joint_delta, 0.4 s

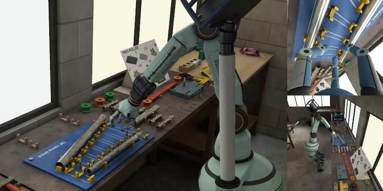R joints -19 8 130 -63 14 78, 432 110 940, 47 -2 -88, 88 0 47, 36, tips 0 -27 147, 22 13 146, -22 13 146. Torso joints 239. Base. Camera -382 1378 1707, 45 -81 -38, -86 -51 7

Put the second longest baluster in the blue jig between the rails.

R617541420806463101501t500500500i501500500m499500500 B500500500
